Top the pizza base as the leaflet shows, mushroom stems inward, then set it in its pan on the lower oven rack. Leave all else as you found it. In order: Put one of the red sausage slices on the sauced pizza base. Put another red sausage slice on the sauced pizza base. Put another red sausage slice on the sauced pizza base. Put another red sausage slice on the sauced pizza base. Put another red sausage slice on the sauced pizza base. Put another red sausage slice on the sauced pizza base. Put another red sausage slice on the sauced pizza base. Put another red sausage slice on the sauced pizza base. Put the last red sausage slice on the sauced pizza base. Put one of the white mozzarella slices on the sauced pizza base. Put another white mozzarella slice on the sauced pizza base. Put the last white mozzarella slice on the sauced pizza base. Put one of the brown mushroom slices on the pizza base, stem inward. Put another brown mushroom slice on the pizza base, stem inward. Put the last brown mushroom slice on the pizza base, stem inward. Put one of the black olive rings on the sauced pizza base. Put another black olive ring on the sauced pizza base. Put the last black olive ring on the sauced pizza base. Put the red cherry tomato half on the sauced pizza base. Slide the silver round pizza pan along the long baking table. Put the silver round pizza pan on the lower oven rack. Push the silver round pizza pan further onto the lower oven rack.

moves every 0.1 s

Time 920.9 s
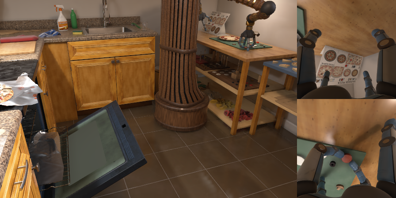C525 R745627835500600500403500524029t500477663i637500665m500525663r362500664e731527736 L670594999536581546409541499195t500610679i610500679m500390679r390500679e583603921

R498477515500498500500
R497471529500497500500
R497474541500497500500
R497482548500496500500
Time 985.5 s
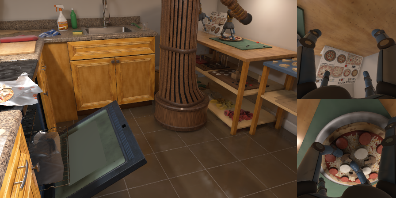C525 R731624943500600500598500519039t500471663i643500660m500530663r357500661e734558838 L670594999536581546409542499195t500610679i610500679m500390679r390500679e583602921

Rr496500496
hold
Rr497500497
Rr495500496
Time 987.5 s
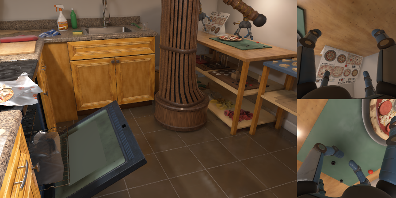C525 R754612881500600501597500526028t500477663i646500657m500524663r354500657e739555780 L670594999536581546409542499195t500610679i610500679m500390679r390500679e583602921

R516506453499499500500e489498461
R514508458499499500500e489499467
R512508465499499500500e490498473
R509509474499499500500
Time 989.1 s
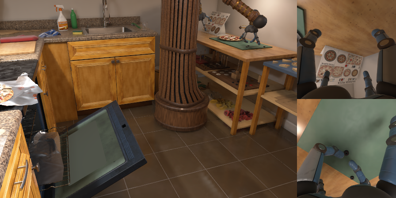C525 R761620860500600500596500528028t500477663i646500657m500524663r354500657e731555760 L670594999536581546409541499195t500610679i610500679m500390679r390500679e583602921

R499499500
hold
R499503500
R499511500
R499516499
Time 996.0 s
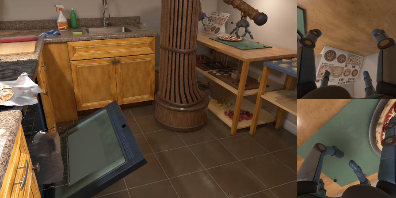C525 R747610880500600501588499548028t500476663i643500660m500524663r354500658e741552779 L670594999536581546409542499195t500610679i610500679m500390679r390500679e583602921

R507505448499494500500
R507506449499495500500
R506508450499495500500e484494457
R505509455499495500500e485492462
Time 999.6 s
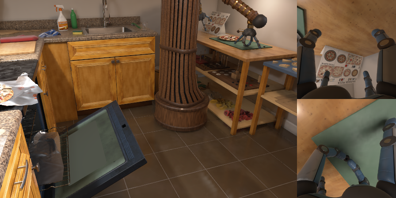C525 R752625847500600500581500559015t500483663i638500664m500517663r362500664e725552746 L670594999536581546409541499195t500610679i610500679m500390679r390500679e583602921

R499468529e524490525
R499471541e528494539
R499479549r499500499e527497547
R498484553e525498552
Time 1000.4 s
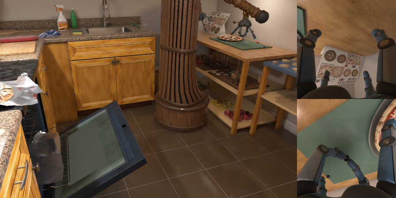C525 R752609888499600499581501559014t500483663i637500665m500517663r362500665e745548785 L670594999536581546409541499195t500610679i610500679m500390679r390500679e583602921

R498495554r499500499e510494554
R499497554e506494554
R499499555e503493554
R499501555r501500500e500493554
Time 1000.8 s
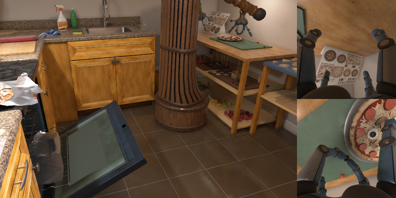C525 R752608912499600499581501559014t500483663i637500665m500517663r362500664e749544809 L670594999536581546409541499195t500610679i610500679m500390679r390500679e583602921

R499503554e497493553
R499505553e494493553
R499508552e490493552
R500513547e488495547
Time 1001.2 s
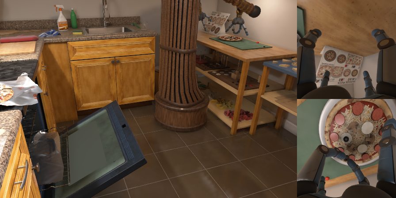C525 R752610936499600499581502559014t500483663i637500665m500517663r363500665e746541833 L670594999536581546409541499195t500610679i610500679m500390679r390500679e583602921

R500516539
R500518526
R500518514
R501515504
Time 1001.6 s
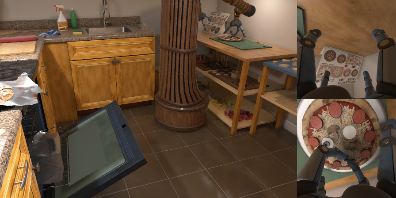C525 R752618949499600499581501559014t500483663i637500665m500517663r363500665e741541846 L670594999536581546409542499195t500610679i610500679m500390679r390500679e583603921

R501510499i503500498
R500505498t500501500i501500499m500499500
Rt500499500i499500500m500501500
Rt500498500i499500501m500502500
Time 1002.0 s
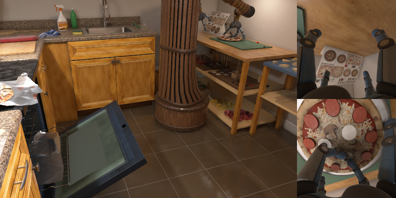C525 R753621949500600500581500559015t500483663i637500665m500518663r363500665e741543846 L670594999536581546409542499195t500610679i610500679m500390679r390500679e583603921

Rt500498500m500502500
Rt500497500m500503500
Ri502500498r497500498
Ri505500495r494500496
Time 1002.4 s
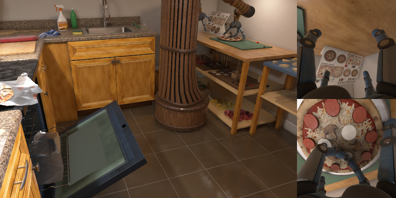C525 R753621950500600500581500559021t500480663i638500665m500520663r363500664e741543846 L670594999536581546409542499195t500610679i610500679m500390679r390500679e583603921

Rt500499500r493500495
Ri509500492r495500496
Ri508500493r497500497
hold
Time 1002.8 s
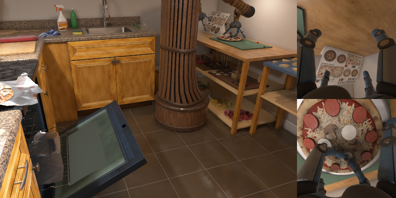C525 R753621950500600500581500559023t500479663i640500663m500521663r356500659e741543846 L670594999536581546409542499195t500610679i610500679m500390679r390500679e583603921

R500499499i503500497
Ri503500497
Ri503500497
Ri503500497
Ri503500497
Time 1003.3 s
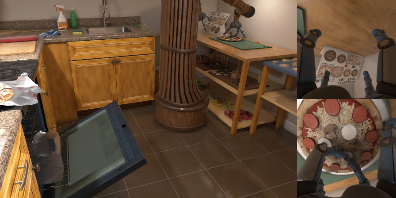C525 R753621949500600500581500559023t500479663i638500664m500521663r354500658e741543846 L670594999536581546409542499195t500610679i610500679m500390679r390500679e583603921

R499495499
R500488499i505500496
R504480491t500497500i506500495m500503500
R510476477500499500500e512491481
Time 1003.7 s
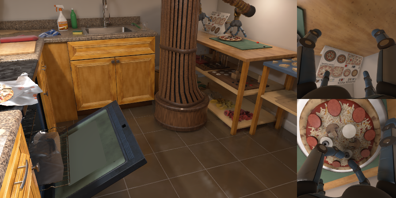C525 R754617948500600500581500559024t500478663i639500664m500522663r354500658e742541844 L670594999536581546409542499195t500610679i610500679m500390679r390500679e583603921

R515479464t500498500i505500496e515493469
R519485457i505500496e513499463
R521492454499499501500i505500496e511501460
R520496453499498501500i503500497e509501460
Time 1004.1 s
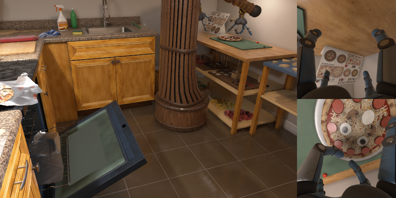C525 R761610931500600501580499561028t500476663i644500660m500524663r354500658e748540826 L670594999536581546409542499195t500610679i610500679m500390679r390500679e583602921

R520497453
R520498453499499500500
R520499453e502502461
R520500453e501500462
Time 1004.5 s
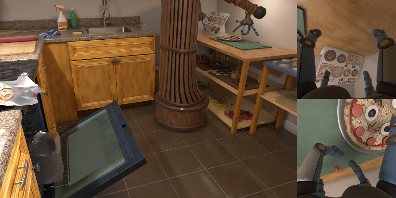C525 R770609910500600501578499562028t500476663i646500658m500524663r354500658e750542807 L670594999536581546409542499195t500610679i610500679m500390679r390500679e583602921

R521501454499499500500e500499463
R520502454e498501464
R520503454500499501500e496501465
R520503454e495500466
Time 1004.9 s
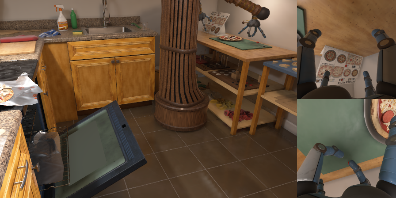C525 R780610889500600501577499563028t500476663i646500658m500524663r354500658e748542788 L670594999536581546409542499195t500610679i610500679m500390679r390500679e583602921

R520503454499499500500e495498468
R519504454e494499469
R519505454499499500500e492500471
R519506455e491499472
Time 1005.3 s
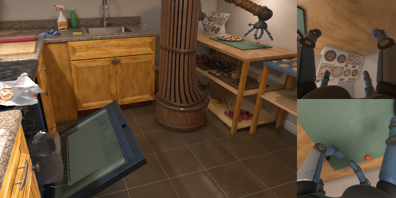C525 R789613868500600500576500565028t500476663i646500658m500524663r354500658e745542773 L670594999536581546409542499195t500610679i610500679m500390679r390500679e583602921

R518507458e492499475
R516507463500499500500e493500480
R513508470e494501486
R509509478
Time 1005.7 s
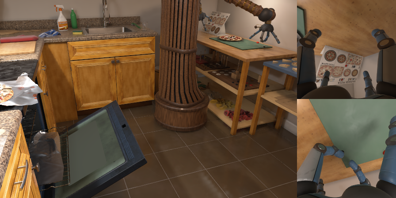C525 R796617851499600501575500566028t500476663i646500658m500524663r354500658e741542762 L670594999536581546409542499195t500610679i610500679m500390679r390500679e583602921

R504508487499500499500
R501505495
hold
hold
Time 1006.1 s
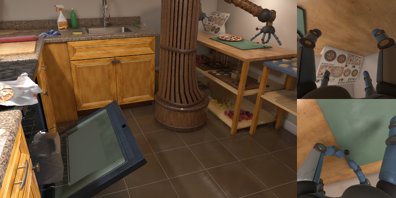C525 R797620848500600500575500566028t500476663i646500658m500524663r354500658e740543761 L670594999536581546409541499195t500610679i610500679m500390679r390500679e583602921

R499499500
hold
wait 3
R498498501
hold
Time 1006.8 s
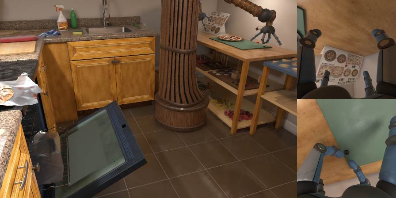C525 R797619848500600500575500566028t500476663i646500658m500524663r354500658e740543761 L670594999536581546409541499195t500610679i610500679m500390679r390500679e583602921

hold
hold
R498507500
R498515501
R499516501
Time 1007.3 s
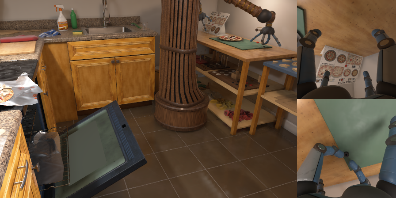C525 R797623848500600500575500566028t500476663i646500658m500524663r354500658e739545762 L670594999536581546409541499195t500610679i610500679m500390679r390500679e583602921

R499513500t500503500m500496500
R498509500t500505500m500494500
R498504500t500505500
R499500500t500505500m500494499
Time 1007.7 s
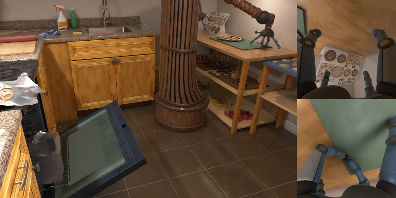C525 R797628849500600500575500566019t500481663i646500658m500519664r354500658e738547763 L670594999536581546409541499195t500610679i610500679m500390679r390500679e583602921

Rt500505500m500494499
R499499500t500503500m500497500
Rt500501499i498500502m500498498r502500502
Ri495500504r505500504
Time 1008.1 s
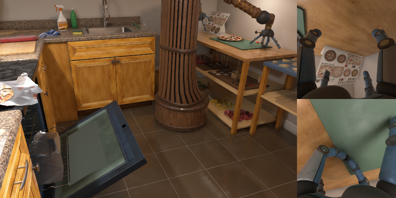C525 R797628849500600500575500566014t500483664i645500658m500517664r355500658e738547763 L670594999536581546409541499195t500610679i610500679m500390679r390500679e583602921

Ri494500505r506500505
Ri494500504r506500505
hold
R499497500t500501499i497500502r503500502
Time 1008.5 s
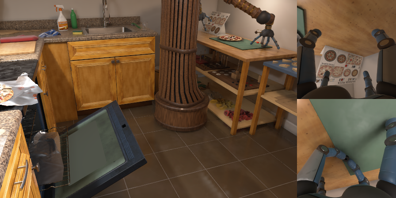C525 R797628849500600500575500566014t500483663i638500663m500517663r361500663e738547763 L670594999536581546409541499195t500610679i610500679m500390679r390500679e583602921

R499492500e504494501
R498485502
R491476512
R484470524
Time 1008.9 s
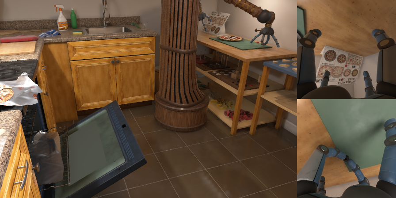C525 R796622851500600500575500566014t500483663i637500664m500517663r363500664e740544763 L670594999536581546409541499195t500610679i610500679m500390679r390500679e583602921

R478472535e512492519
R474479541e512495525
R472485543e510499528
R471489544e510500532
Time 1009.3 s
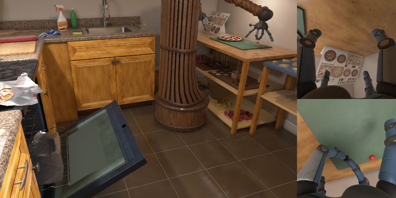C525 R786612868500600500575500566014t500483663i637500664m500517663r363500664e744542772 L670594999536581546409541499195t500610679i610500679m500390679r390500679e583602921

R471490544e509501534
R471491544e508501536
R471493545e506501537
R471494545e505501539
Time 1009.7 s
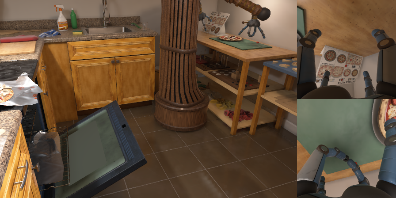C525 R774609888500600500576500566014t500483663i637500664m500517663r363500664e748542787 L670594999536581546409541499195t500610679i610500679m500390679r390500679e583602921

R471496544e504501540
R471497544e503501541
R471497545e501501542
R471497545e499500543
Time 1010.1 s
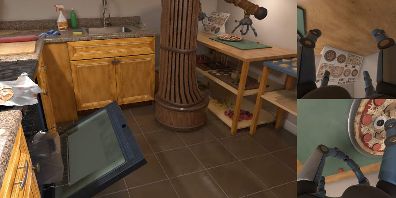C525 R762608908500600499575500566014t500483663i637500664m500517663r363500664e750543805 L670594999536581546409541499195t500610679i610500679m500390679r390500679e583603921

R471499544e496500544
R471501544e494500544
R471503544e493500544
R471504544e491500544
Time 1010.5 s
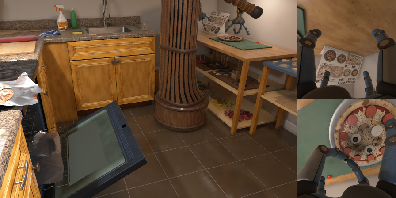C525 R750608928500600499575501566014t500483663i637500664m500517663r363500664e748542824 L670594999536581546409541499195t500610679i610500679m500390679r390500679e583602921

R471506544e488500544
R472508543e485500543
R475511538e484502538
R480515531e485503531
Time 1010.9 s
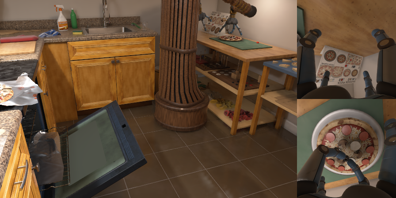C525 R738612947500600499575501566014t500483663i637500664m500517663r363500664e742542844 L670594999536581546409541499195t500610679i610500679m500390679r390500679e583602921

R487517520
R492517511
R497513504
R499509499m500499500
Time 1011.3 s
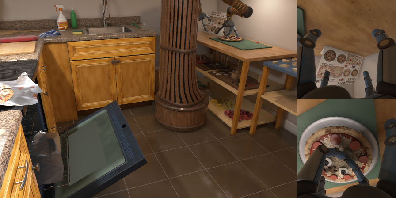C525 R734620954500600499575501566014t500483663i637500664m500517663r363500664e738544850 L670594999536581546409542499195t500610679i610500679m500390679r390500679e583603921

R500505498m500499500
Rt500499500m500501500
Rt500498500m500501499
Rt500497500m500502499
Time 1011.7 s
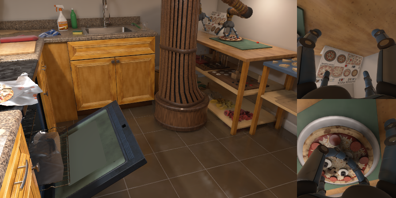C525 R734621954500600500575500566016t500482663i637500664m500518663r363500664e738545850 L670594999536581546409542499195t500610679i610500679m500390679r390500679e583603921

Rt500497500m500503500
Ri503500498m500503500r497500498
Ri506500496r494500496
Ri507500495r493500495
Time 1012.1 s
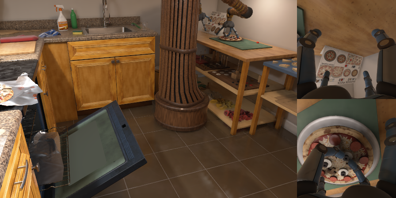C525 R734621954500600500575500566022t500479663i640500662m500521663r360500662e738545850 L670594999536581546409542499195t500610679i610500679m500390679r390500679e583603921

Ri505500496r495500496
hold
R500500498i502500498r499500499
Rr498500498
hold
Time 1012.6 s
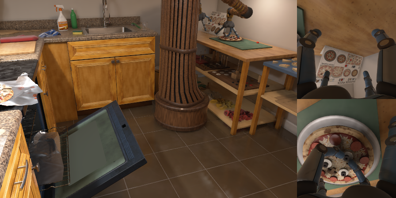C525 R734621954500600500575500566023t500479663i646500658m500521663r356500660e738545849 L670594999536581546409542499195t500610679i610500679m500390679r390500679e583603921

R500499499
Rr497500497
hold
R500495499
R500488499
R506480493500498500500t500494500m500506500
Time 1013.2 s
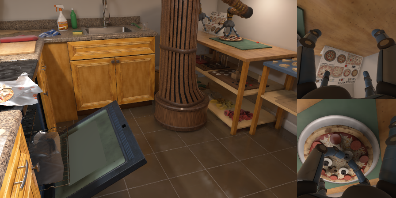C525 R734619954500600500575500566023t500479663i646500657m500521663r356500660e738545849 L670594999536581546409542499195t500610679i610500679m500390679r390500679e583603921

R517475483500496500500t500493500m500507500e513487486
R528477475500494500500t500495500e516487478
R535484469500493501500e515492474
R538492466500493501500e514495471
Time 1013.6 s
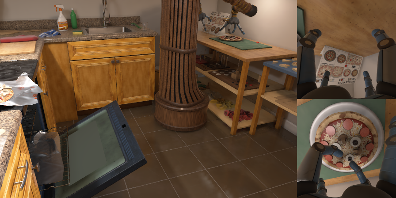C525 R745610944500600500569500572035t500473663i646500657m500527663r356500660e745540839 L670594999536581546409542499195t500610679i610500679m500390679r390500679e583602921

R539496466500493500500e512495471
R538498466499493500500e510495472
R538499466499494500500e508496474
R538501466500494500500e507497474
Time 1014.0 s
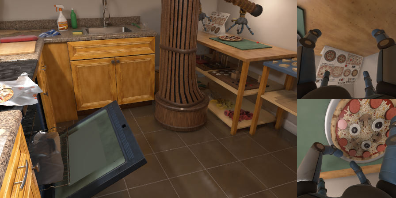C525 R763609929500600500561500579036t500472663i646500657m500528663r356500660e749538825 L670594999536581546409542499195t500610679i610500679m500390679r390500679e583602921

R538502466500494500500e506496475
R538503466499494500500e505496478
R538504467499494499500e504496480
R537505467500493499500e503497481
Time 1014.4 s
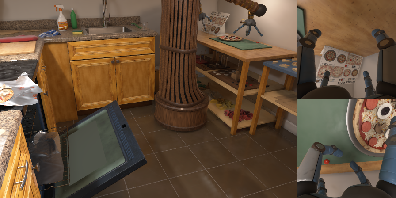C525 R780611913500600500553500585036t500472663i646500657m500528663r356500660e752537813 L670594999536581546409542499195t500610679i610500679m500390679r390500679e583603921

R538506467500493500500e502497482
R535508468500494500500e502497486
R531509472500495499500
R524509478500495499500
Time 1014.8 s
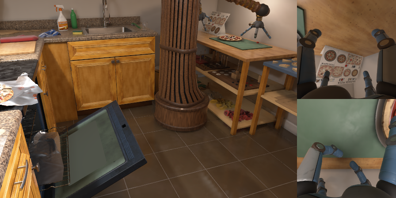C525 R796615899499600501544500590036t500472663i646500657m500528663r356500660e752536804 L670594999536581546409542499195t500610679i610500679m500390679r390500679e583602921

R516510485499496499500
R509509491500498499500
R504505497500499499500r496501497
R501502499r495503495
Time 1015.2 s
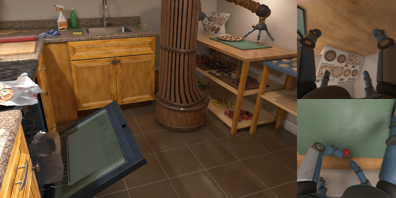C525 R801619895500600500541500591036t500472663i646500657m500528663r359497662e752537803 L670594999536581546409542499195t500610679i610500679m500390679r390500679e583602921

Rr494503494
Rr494504495
Rr492504493
hold
